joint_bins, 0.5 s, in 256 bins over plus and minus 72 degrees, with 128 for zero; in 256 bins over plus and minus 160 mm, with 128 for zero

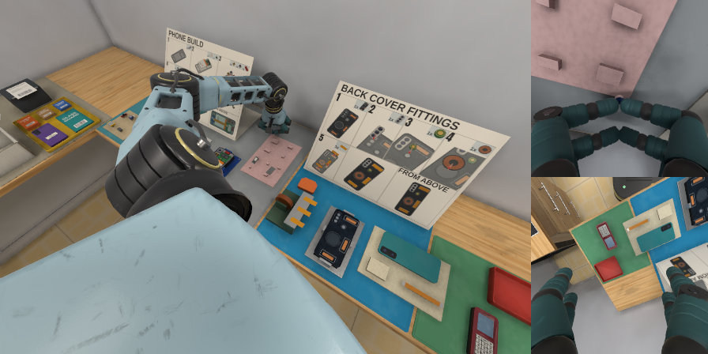R joints 106 31 -91 75 -79 101 134, 545 -163 332, 0 0 -100, 0 100 0, 112, tips 19 -66 131, 19 66 131, -19 66 131, -19 -66 131. L joints 31 73 -48 72 -109 61 131, 461 585 29, 17 16 -97, -68 73 0, 1, tips 19 8 109, 19 -9 109, -19 -7 108, -19 7 108. Torso joints 736. Base. Head 58 55. Camera 93 63 623, 30 48 -82, 85 -53 0

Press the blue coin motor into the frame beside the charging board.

128 128 128 128 128 128 128 255 128 128 128 128 128 128 128 128 128 128 128 128 117 176 107 172 166 93 77 0 128 127 128 128 128 128 128 129 127 128 127 128 128 128 128 128 128 128
